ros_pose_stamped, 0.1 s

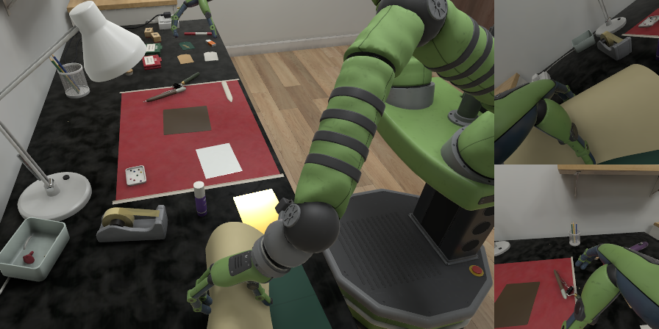R 679 -525 192, 19 46 -87, 93 -37 0, 118, tips 15 -28 141, 23 110 144, 6 110 144. L 730 388 42, -1 -2 -100, -99 16 0, 93, tips 15 15 144, 23 -93 144, 6 -95 144. Camera 788 730 661, -17 -74 -65, -97 23 0
right_pose: {position: {x: 0.6791, y: -0.5249, z: 0.1924}, orientation: {x: -0.800, y: -0.541, z: -0.214, w: 0.145}}
right_gripper: {position: 0.1181}
right_thumb: {thumb_x: 0.0149, thumb_y: -0.0276, thumb_z: 0.1407}
right_index: {index_x: 0.0232, index_y: 0.1098, index_z: 0.1441}
right_middle: {middle_x: 0.0062, middle_y: 0.1104, middle_z: 0.1442}
left_pose: {position: {x: 0.7296, y: 0.3884, z: 0.0424}, orientation: {x: 0.650, y: -0.760, z: 0.005, w: 0.008}}
left_gripper: {position: 0.0934}
left_thumb: {thumb_x: 0.0147, thumb_y: 0.0145, thumb_z: 0.1439}
left_index: {index_x: 0.0231, index_y: -0.0927, index_z: 0.1439}
left_middle: {middle_x: 0.0060, middle_y: -0.0952, middle_z: 0.1440}

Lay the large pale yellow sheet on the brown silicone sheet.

right_pose: {position: {x: 0.6792, y: -0.5250, z: 0.1919}, orientation: {x: -0.800, y: -0.541, z: -0.214, w: 0.145}}
right_thumb: {thumb_x: 0.0150, thumb_y: -0.0277, thumb_z: 0.1411}
right_index: {index_x: 0.0231, index_y: 0.1097, index_z: 0.1440}
right_middle: {middle_x: 0.0061, middle_y: 0.1100, middle_z: 0.1442}
left_pose: {position: {x: 0.7290, y: 0.3880, z: 0.0785}, orientation: {x: 0.650, y: -0.760, z: 0.004, w: 0.008}}
left_gripper: {position: 0.0920}
left_thumb: {thumb_x: 0.0150, thumb_y: 0.0135, thumb_z: 0.1453}
left_index: {index_x: 0.0228, index_y: -0.0909, index_z: 0.1443}
left_middle: {middle_x: 0.0060, middle_y: -0.0957, middle_z: 0.1440}
